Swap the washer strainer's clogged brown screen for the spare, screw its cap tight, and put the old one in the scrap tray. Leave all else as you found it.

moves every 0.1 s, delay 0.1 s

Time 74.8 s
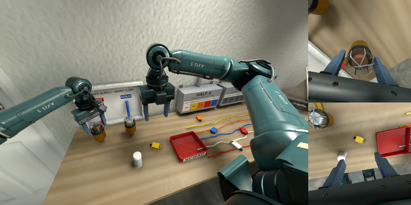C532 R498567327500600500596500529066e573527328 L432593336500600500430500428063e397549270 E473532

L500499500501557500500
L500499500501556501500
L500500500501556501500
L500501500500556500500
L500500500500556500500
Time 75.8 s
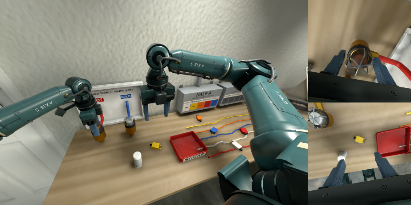C532 R498567327500600500596500529066e573527328 L432593336500600500483500599063e396547269 E473532

L500500500501556500500
L500500500501556501500
L500500500501556501500
L500500500500554500500
L500500500500544500500
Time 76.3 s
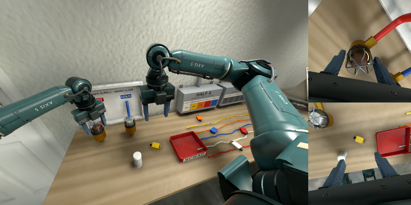C532 R498567327500600500596500529066e573527328 L432593336500600500577500564063e396546269 E473532

L500500500500532500460
L500500500500517500460
L500500500500505500460
L500500500500500500460
L500500500500500500490
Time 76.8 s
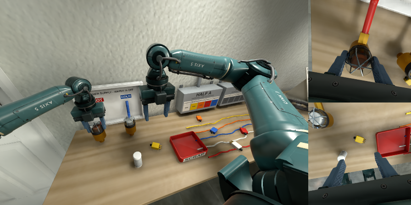C532 R498567327500600500596500529066e573527328 L432593336500600500596500529053e396546269 E473532

L500500500500500500490
L500500500500500500490
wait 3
L500500500500494500500
L500500500500485500500
L500500500500468500500
L500500500499453500500
L500500500499446500500
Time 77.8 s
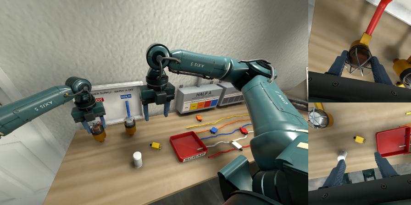C532 R498567327500600500596500529066e573527328 L432593336500600500586500552053e396546269 E473532

L500500500499444500500
L500500500499443500500
L500500500499444499500
L500500500499444499500e502505502
L500500500499444499500
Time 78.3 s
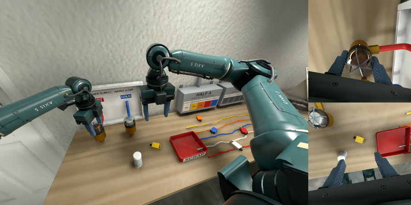C532 R498567327500600500596500529066e573527328 L432593336500600501500499600053e396546269 E473532

L501500500499444499500
L501500500499444499500
L501500500499444498500
L500500500499444498500
L500500500499444498500
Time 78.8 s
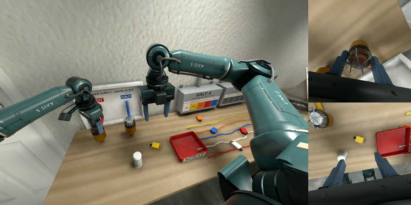C532 R498567327500600500596500529066e573527328 L432593336499600500409499540053e397548270 E473532

L500500500499443498500
L500500500500443498500
L500500500500444498500
L500500500500444498500
L500500500500444498500
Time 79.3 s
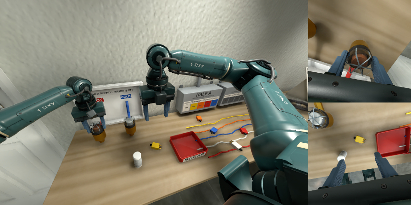C532 R498567327500600500596500529066e573527328 L432593336498600500414498449053e397548270 E473532

L500500500500444498500
L500500500501444498500
L500500500501444499500e499506499
L500500500500446499500
L500500500500455499500
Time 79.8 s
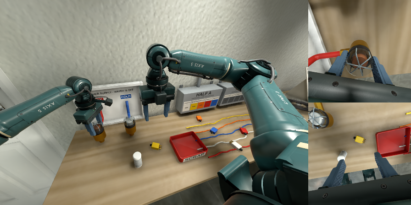C532 R498567327500600500596500529066e573527327 L432593336499600499500499400053e397550270 E473532

L500500500500469499510
L500500500500489499500
L500500500501508500500
L500500500501530500500
L500499500501547500500
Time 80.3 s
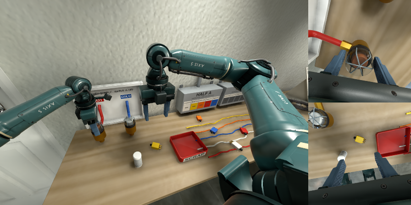C532 R498567327500600500596500529066e573527328 L432593336500600500540500408063e397551270 E473532

L500500500500555500500
L500500500500556500500
L500500500501556500500
L500499500501556500500
L501500500501556500500
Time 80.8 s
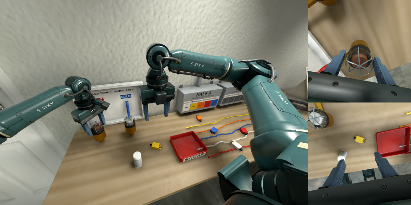C532 R498567327500600500596500529066e573527328 L432593336500600500438500421063e397549270 E473532

L501500500500556500500
L500500500500556500500
L500500500501556500500
L500500500501556500500
L500500500501556500500
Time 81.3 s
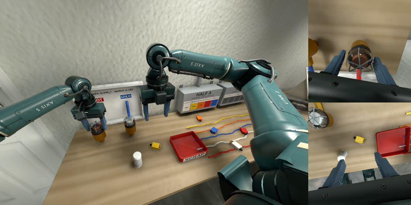C532 R498567327500600500596500529066e573527328 L432592336500600500400500503063e397548270 E473532

L500500500501556500500
L500500500501556500500
L500500500501556501500
L500500500501556501500
L500500500500556500500
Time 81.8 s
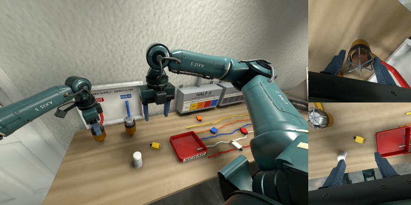C532 R498567327500600500596500529066e573527328 L432593336500600500462500593063e396546269 E473532

L500500500500556500500
L500500500500556500500
L500500500501555500500
L500500500501545500500
L500500500500531500460
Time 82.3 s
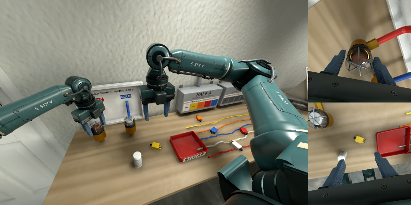C532 R498567327500600500596500529066e573527328 L432593336500600500559500581063e396546269 E473532

L500500500500511500460
L500500500500492500460
L500500500500470500460
L500500500500453500490
L500499500499445500490
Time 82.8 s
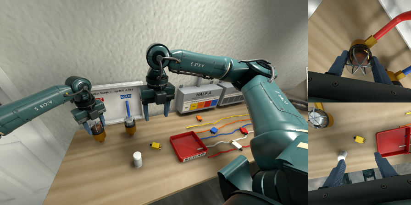C532 R498567327500600500596500529066e573527328 L432592336500600500558500582053e396546269 E473532

L500499500499443500490
L500499500499443499500
L500499499499444499500
L500499499499444499500
L500499499499444499500
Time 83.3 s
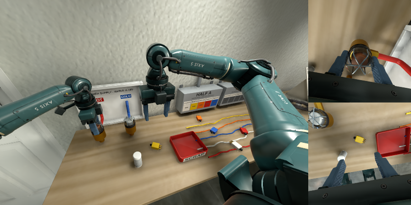C532 R498567327500600500596500529066e573527327 L432592336499600501459499591052e396546269 E473532

L501499499499444499500e501505500
L501499499499444498500
L501499499499444498500
L501499499499444498500
L501499499499444498500
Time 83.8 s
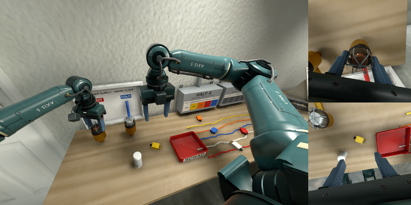C532 R498567326500600500596500529066e573527327 L432592336498600500400498500052e397548270 E473532

L502499499500444498500
L502499499500444498500
L502499499500444498500
L502499499500444498500
L502499499501444498500
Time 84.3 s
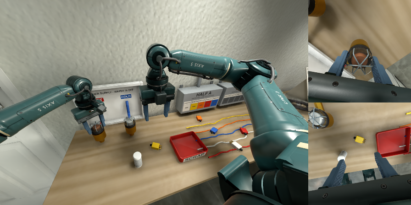C532 R498567326500600500596500529066e573527327 L432592336498600499450499413052e397549270 E473532

L502499499501444498500
L502499500501446498500e500507500
L502499500501455499500
L502500500501467499500
L502500500501483499500
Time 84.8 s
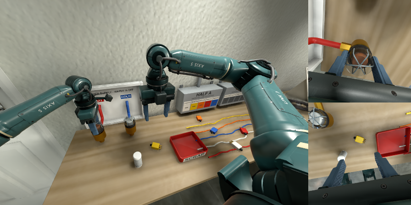C532 R498567327500600500596500529066e573527327 L432592336499600499540500408052e398551270 E473532

hold
hold
L502500500501506499511
L502500500501515499500
L500500500501532500500
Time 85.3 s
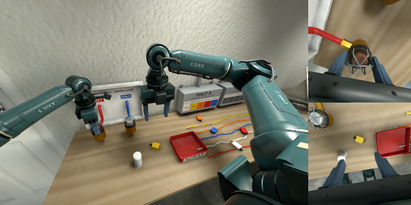C532 R498567327500600500596500529066e573527328 L432592336500600499543500410063e397551270 E473532

L500500501501547500500
L500499500501554500500
L500500500500556500500
L500500500500556500500
L500500500501556500500
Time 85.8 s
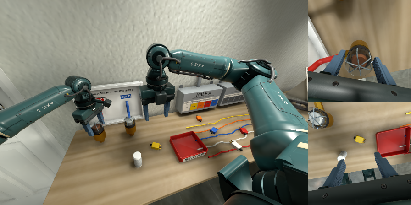C532 R498567327500600500596500529066e573527328 L432592336500600500465500406063e397550270 E473532

L500499500501556500500
L500500500501556500500
L500500500501556500500
L500500500500556500500
L500500500500556500500
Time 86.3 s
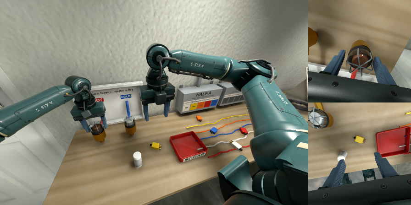C532 R498567327500600500596500529066e573527328 L432592336500600500401500483063e397548269 E473532

L500500500501556500500
L500500500501556500500
L500500500501556500500
L500500501501556500500
L499500500501556500500
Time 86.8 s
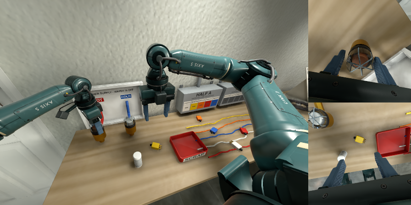C532 R498567327500600500596500529066e573527328 L432592336500600500436500577063e397547270 E473532

L500500500501556501500
L500500500501556501500
L500500500500556500500
L500500500500556500500
L500500500500556500500
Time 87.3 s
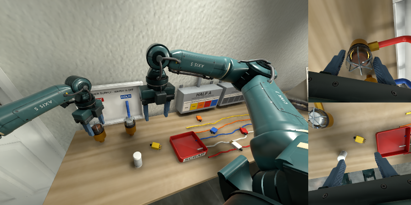C532 R498567327500600500596500529066e573527328 L432592336500600500534500594063e396546269 E473532

L500500500501556500500
L500500500501556500500
L500500500501554501500
L500500500500545501500
L500500500500532500460
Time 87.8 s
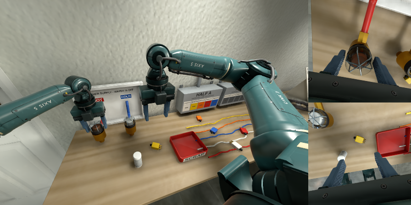C532 R498567327500600500596500529066e573527328 L432592336500600500598500519063e396545269 E473532

L500500500500511500460
L500500500500491500460
L501499500500470500490
L501499500500453500490
L501499500499445499490
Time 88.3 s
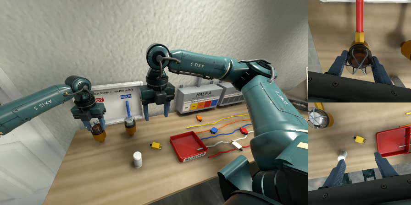C532 R498567327500600500596500529066e573527328 L432592336500600500598500521053e396545269 E473532

L501499500499444499500
L501499500499444499500
L501499500499444499500
L501499500499444499500
L501499500499443499500
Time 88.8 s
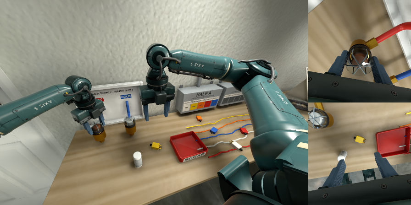C532 R498567327500600500596500529066e573527328 L432592336499600500531500595053e396545269 E473532

L501499500499443499500
L501499499499444499500e501506500
L501499499499444498500
L501499499499444498500
L501499499499444499500
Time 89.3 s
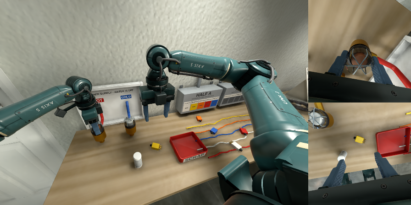C532 R498568327500600500596500529066e573527327 L432593336499600500433499574053e397548269 E473532

L501499499499444499500
L501499499499444498500
L501499499499444498500
L501499499500444498500
L501499499500444498500
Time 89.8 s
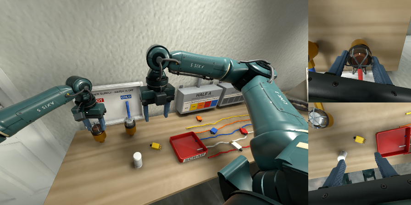C532 R498568326500600500596500529066e573527327 L432592336498600500402499479053e397549270 E473532

L502499499500444498500
L502499499500444498500
L502499499500444498500
L502499499500444498500
L501500500500444498500
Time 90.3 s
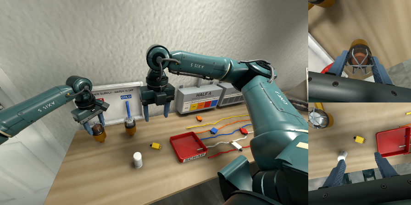C532 R498568326500600500596500529066e573527327 L432592336499600499460499409053e398549270 E473532

L501500500500446499500
L501500500500455500500
L501500500500468500500
L501499500500483500500
L501497500
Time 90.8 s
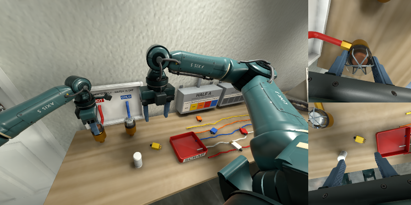C532 R498568327500600500596500529066e573527328 L432592336500600500544500410053e397551270 E473532

L501497500500499499500
hold
hold
L500495500500500500504
L500488500
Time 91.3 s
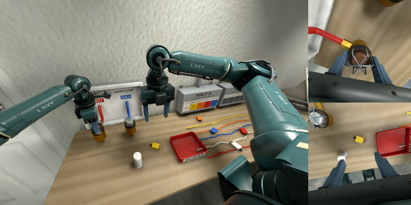C532 R498568327500600500596500529066e573527328 L432591336501600500549500413053e397550270 E473532

L500480500
L500475499
Re500500499 L500473497500501500500e499478499
L499475492500503500500e494474495
L497482478500506500500e483477485
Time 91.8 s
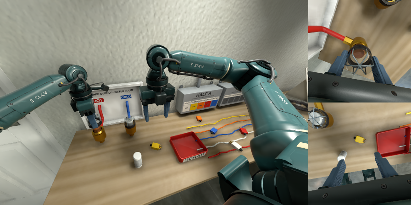C532 R498568327500600500596500529066e573527327 L432580335500600500549500413053e397543270 E473532

R499500500 L496490464500510500500e473481475
R494501500 L494497454500512500500e469482468
R487501502 L494499449499514500500e470489466
R475502504 L493500447499515500500e471498464
R464502506 L493500447499515500500
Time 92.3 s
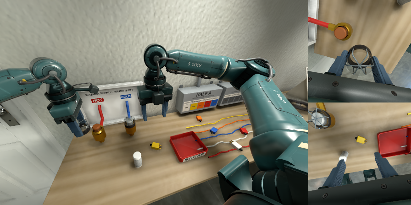C532 R496568327500600500596500529066e570526328 L429575316500600501532501405053e384533257 E473532

R455503507 L493500447499514500500
R450504507 L493501448499514500500
R448504508 L494500452500513500500
R448504508 L495500458500512500500
R448505508500499500500 L496500470499509500500
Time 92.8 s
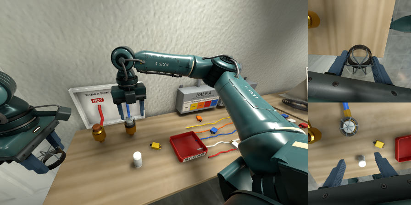C532 R469570331500600500596500529066e541525332 L425575286500600501504501400053e370535234 E473532

R448506508500498500500 L498501482499505500500
R448510507500493501500 L499500492
R451514506500489501500
R457517504501486500500
R463517503501485500500
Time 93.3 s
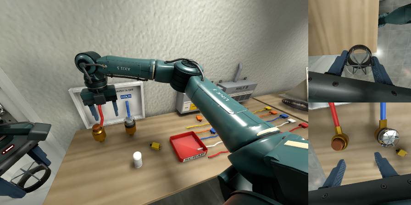C532 R442575335501600499592500540066e514528327 L424575279500600500497500400053e369536230 E473532

R474513502500488501500
R485508501500492501500
R493504501
hold
hold
